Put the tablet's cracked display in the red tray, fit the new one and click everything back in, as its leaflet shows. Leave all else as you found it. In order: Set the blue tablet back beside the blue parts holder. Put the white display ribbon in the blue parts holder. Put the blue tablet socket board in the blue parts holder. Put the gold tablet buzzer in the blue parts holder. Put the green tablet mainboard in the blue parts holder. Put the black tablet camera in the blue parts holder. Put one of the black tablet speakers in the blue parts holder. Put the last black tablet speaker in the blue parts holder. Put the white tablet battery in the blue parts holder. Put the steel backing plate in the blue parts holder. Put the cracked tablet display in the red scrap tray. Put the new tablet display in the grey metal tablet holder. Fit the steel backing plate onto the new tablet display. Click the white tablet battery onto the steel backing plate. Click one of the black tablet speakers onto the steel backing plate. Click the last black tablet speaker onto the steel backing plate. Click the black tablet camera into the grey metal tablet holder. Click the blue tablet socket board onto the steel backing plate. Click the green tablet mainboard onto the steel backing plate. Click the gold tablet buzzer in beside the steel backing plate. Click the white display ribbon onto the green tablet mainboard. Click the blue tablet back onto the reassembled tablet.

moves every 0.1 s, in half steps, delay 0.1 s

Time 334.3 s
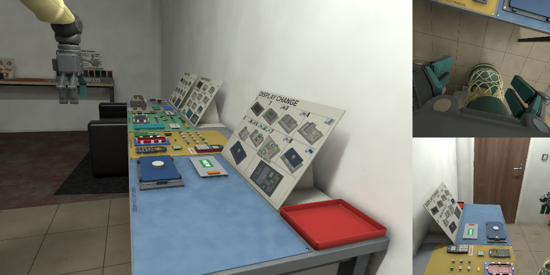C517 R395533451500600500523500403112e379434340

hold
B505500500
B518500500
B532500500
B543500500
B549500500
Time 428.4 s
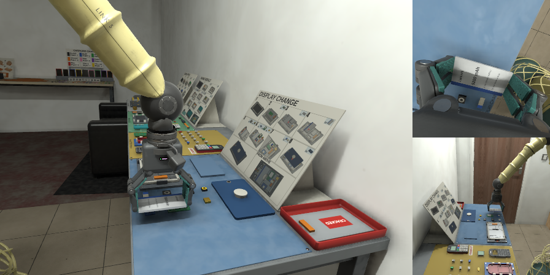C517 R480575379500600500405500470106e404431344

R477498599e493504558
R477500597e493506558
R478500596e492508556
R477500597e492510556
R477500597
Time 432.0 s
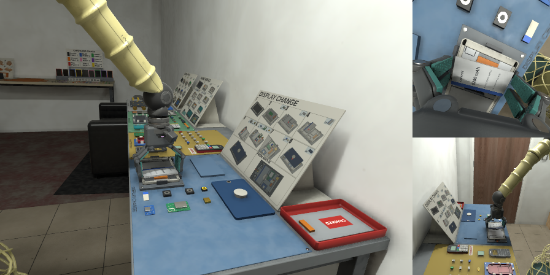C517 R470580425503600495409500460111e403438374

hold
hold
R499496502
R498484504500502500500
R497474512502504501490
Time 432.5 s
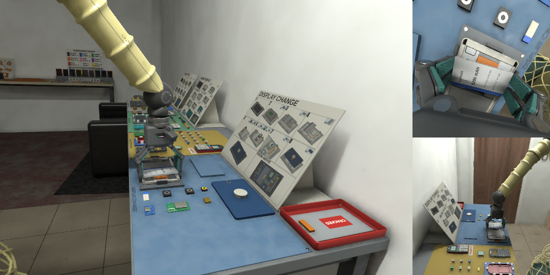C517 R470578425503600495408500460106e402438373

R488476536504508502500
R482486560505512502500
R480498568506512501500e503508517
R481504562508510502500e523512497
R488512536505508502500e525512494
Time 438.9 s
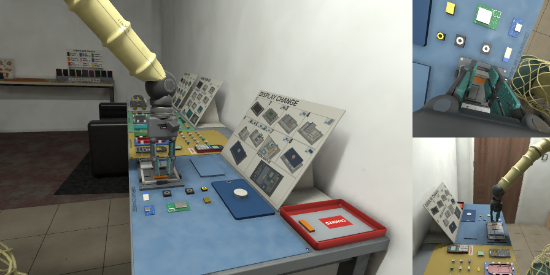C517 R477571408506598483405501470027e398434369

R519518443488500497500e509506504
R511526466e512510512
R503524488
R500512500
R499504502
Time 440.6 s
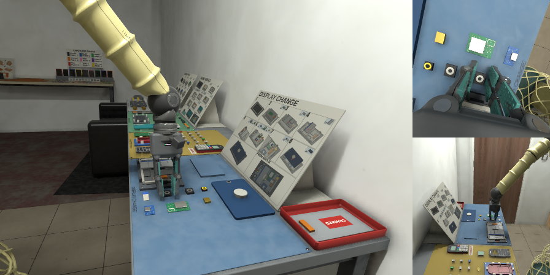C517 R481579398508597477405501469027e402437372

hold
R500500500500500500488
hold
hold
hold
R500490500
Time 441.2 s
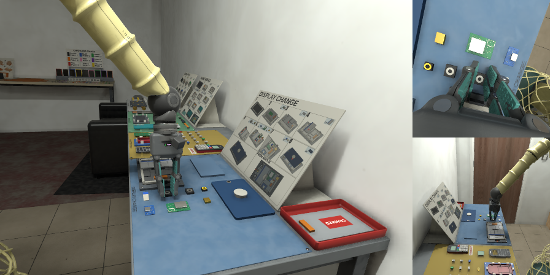C517 R481579398508597477405501469021e402437372

R500476500500500500491
R492464512
R482460534
R471468559e481492502
R461484577e498500499
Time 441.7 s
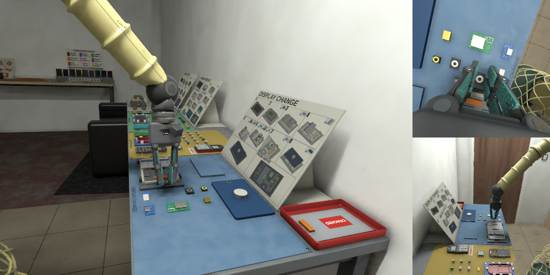C517 R477570405509597477405501469021e397434372

R455498585e512506499
R455502589e521510498
R455500589e521512503
R453500588e525514503
R454500587e516514518
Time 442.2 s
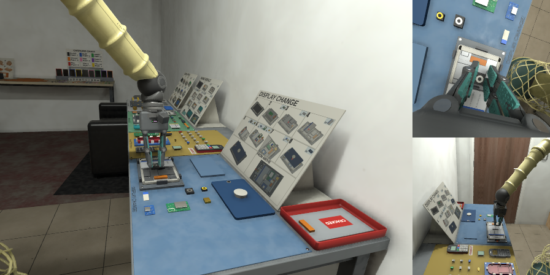C517 R465570428509597476405501469021e400436373

R456500587e513518526
R458502582e518520524
R466504566e510518527
R477508546e507514523
R486514526e515514511
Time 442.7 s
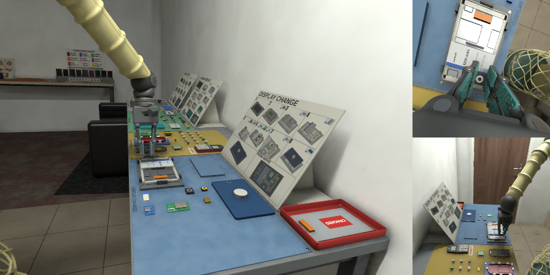C517 R454571448508597476405501469021e402441380

R493516510500500500500e517510501
hold
hold
hold
hold
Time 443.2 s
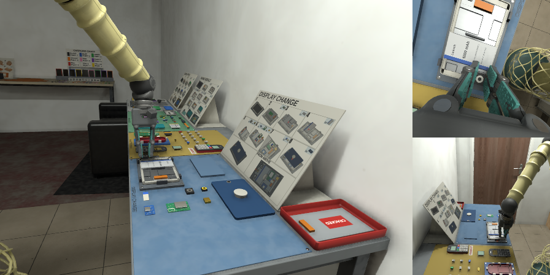C517 R454573449508597476405501469021e405442380

hold
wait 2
R500504500
R501510503
R501510503
R500508500
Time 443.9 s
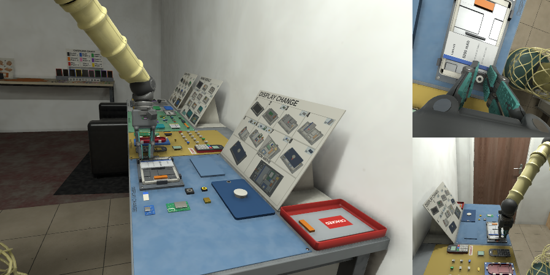C517 R454575449508597476405501469021e405443381

R498508499
R500510500
R500512500
R500516500
hold
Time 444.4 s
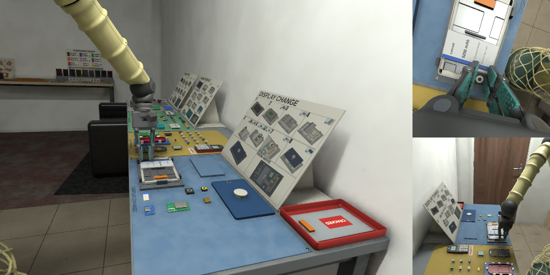C517 R454576449508597477405501470021e405443382

hold
R500510500498500499500
R500504500
hold
hold
R500500500500500500500
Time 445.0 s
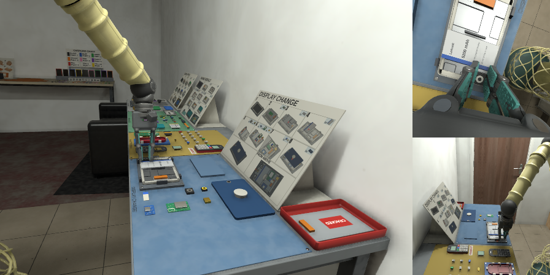C517 R454576449508597477405500470021e405443382

hold
hold
hold
R500500500500500500510
R500500500500500500506
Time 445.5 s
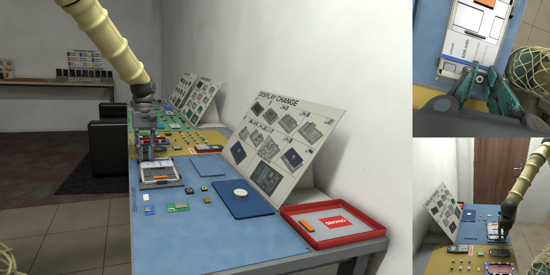C517 R454576449508597477405500470022e405443381

hold
hold
R500496500
R500486500498500499500
R508478493
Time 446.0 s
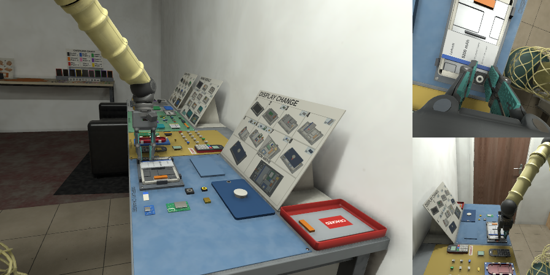C517 R454574449508597477405500470027e405442381

R524474471
R545478450e515490456
R559488433e529496447
R568498423e533500447
R571500421e532502449
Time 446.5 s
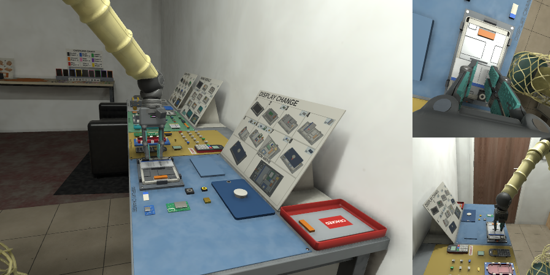C517 R467570435508597477405500470027e410441370

R571500421e532502449
R572500419e532504449
R572500421e530506450
R572500421e528508449
R568502423e528510453
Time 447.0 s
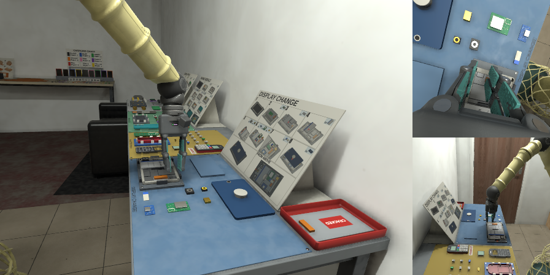C517 R487570413507597477405500470027e419442355

R558510436e527512464
R543518454e523514480
R522524477e515512496
R505522494e508508506
R497512501e504504506
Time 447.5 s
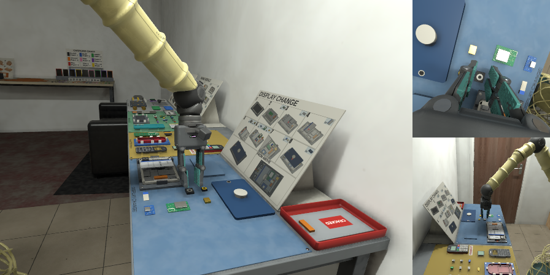C517 R496575402508597476405500470027e424445350

hold
hold
hold
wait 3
R499506502
R499512502
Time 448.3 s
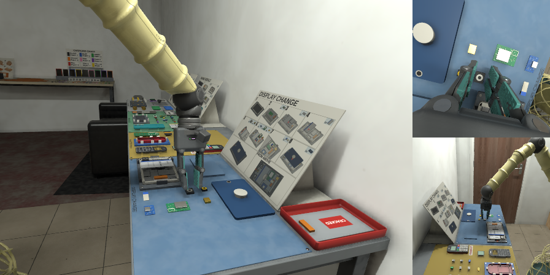C517 R496576403508597476405500470027e425446350

R499514502
R500512500
hold
hold
hold
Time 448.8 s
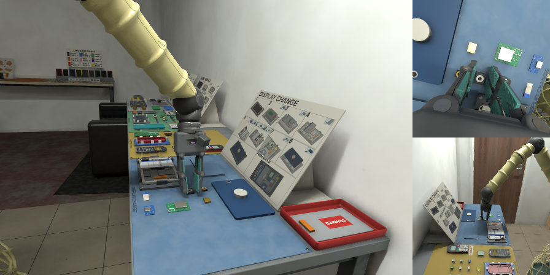C517 R496578403508597476405500470027e425447351

hold
R500500500500500500488
hold
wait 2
R497498501
R497484501500500500492
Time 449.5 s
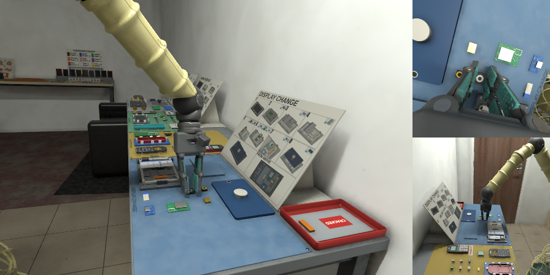C517 R496579403508597476405500470021e425447351

R498470504
R490462522e485488500
R477464545e482488516
R467478568e481494537
R459490585e483500552
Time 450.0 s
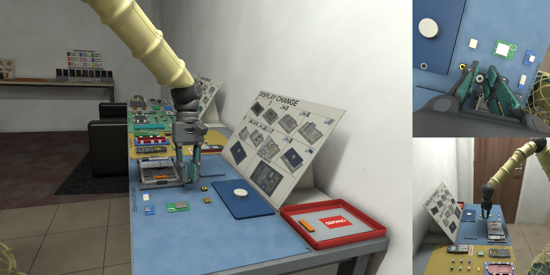C517 R493571409508597476405501470021e421444354

R457498588e484504559
R455498589e484506559
R456500587e486508555
R457500590e485510557
R457500590e485510557
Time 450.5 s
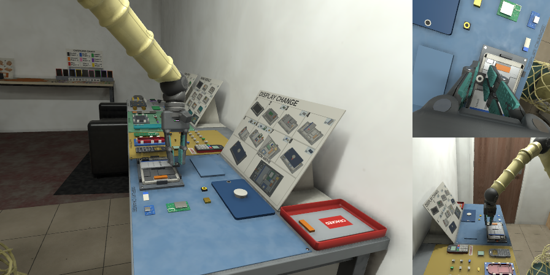C517 R481570434508597476405500470021e416445371

R457500584e484512554
R462502573e487512547
R472506557e491512538
R482512534500502500500e497512525
R491516516
